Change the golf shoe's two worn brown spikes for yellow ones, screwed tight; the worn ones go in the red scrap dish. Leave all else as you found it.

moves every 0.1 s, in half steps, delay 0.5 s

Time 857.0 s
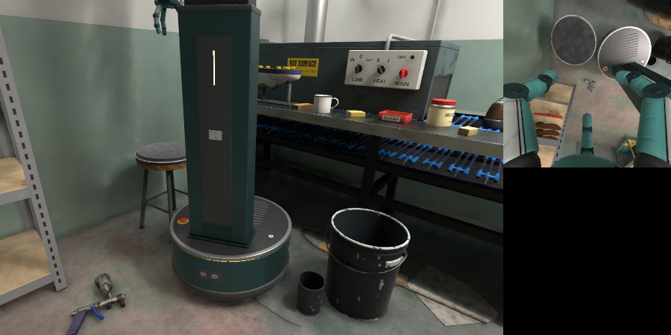C521 R409469585500600500556500417099t500442652i550529652m450529653e473443548

B430501508
B431501510
B433501511
B437501511
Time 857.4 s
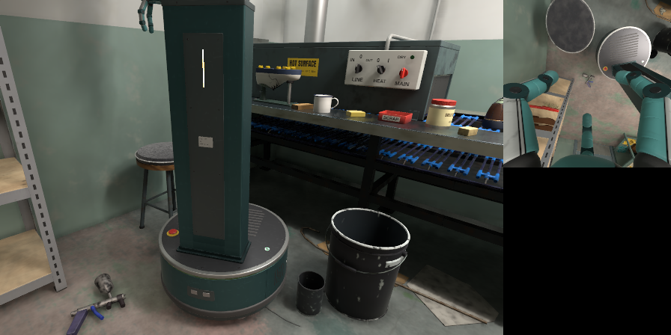C521 R403469561500600500557500418099t500442652i550529652m450529653e467443525

B442501511
B448501511
B455501510
B463501509
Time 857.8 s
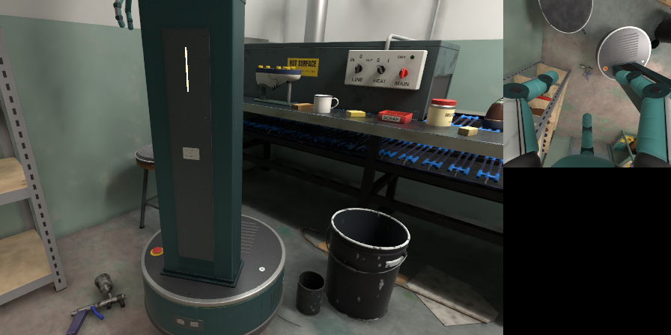C521 R394469529500600500560501420099t500442652i550529652m450529653e460443496

R502500504 B473501508
B483501506
B492501504
B497501510
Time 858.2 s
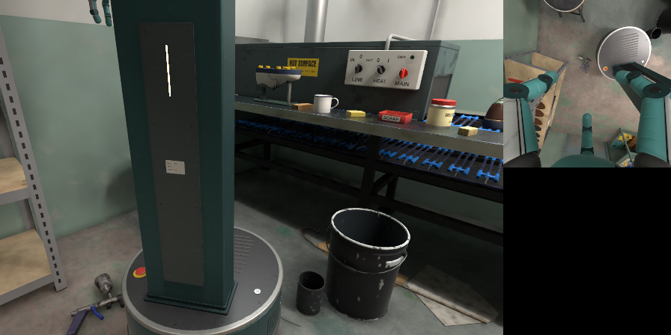C521 R388469502500600501562501421099t500442652i550529652m450529653e455443471

B497501522
B496501530
B496501526
hold
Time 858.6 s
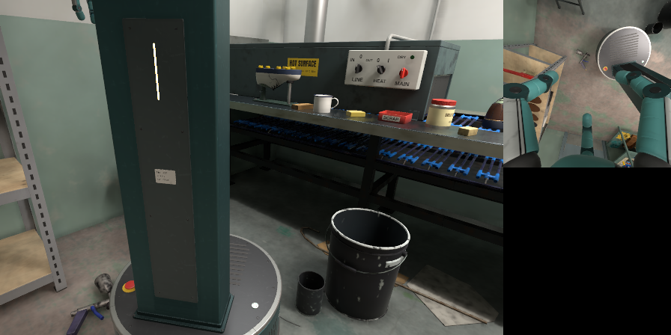C521 R385469488500600501563501423099t500442652i550529652m450529653e452443458

hold
hold
hold
hold
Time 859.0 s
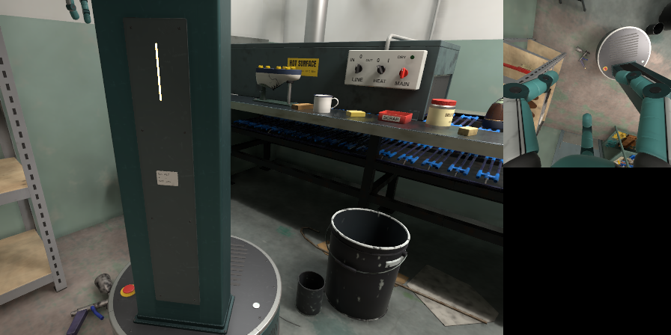C521 R382469483500600500567500426099t500442652i550529652m450529653e451443456

hold
hold
hold
hold
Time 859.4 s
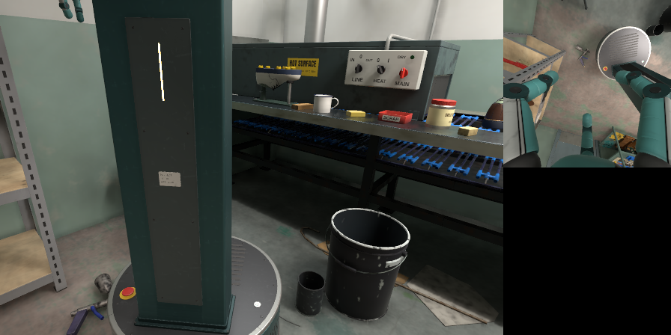C521 R381469480500600500569501428099t500442652i550529652m450529653e450443455

B500500500
R500502500
R500508500e500508500
R500514500e500516500
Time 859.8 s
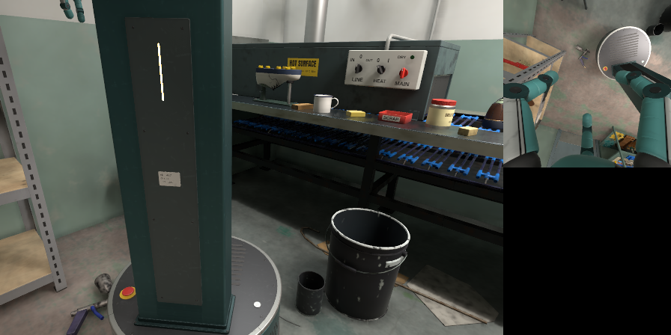C521 R381469480500600500569500428099t500442652i550529652m450529653e450443455

R500520500e500522500
R500526500e500526500
R500532500e500534500
R500538500e500540500
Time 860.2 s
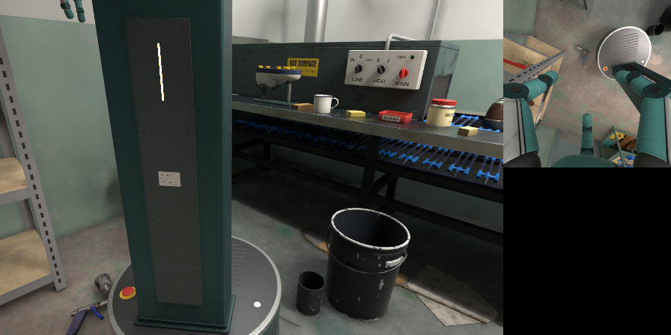C521 R381469481500600500569500427099t500442652i550529652m450529653e450443455

R500544500e500542500
R500550500e504542498
R500552500e506542499
R500544500e503542500
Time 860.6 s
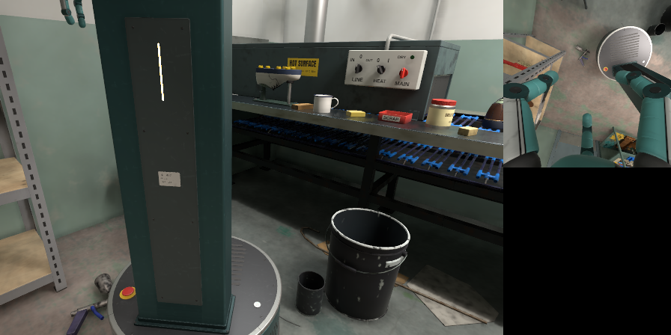C521 R381473480500600500569500427099t500442652i550529652m450529653e450447455

R500542500e500542500
R500540500e500542500
R500542500e500542500
R500540500e500542500
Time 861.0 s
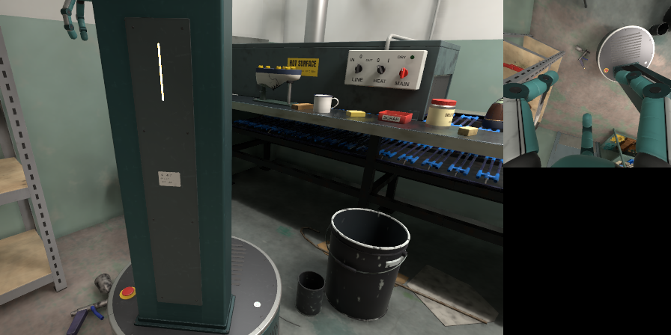C521 R381483480500600500569500428099t500442652i550529652m450529653e451456455

R500540500e500542500
R500540500e500542500
R500542500e500542500
R500542500e500542500
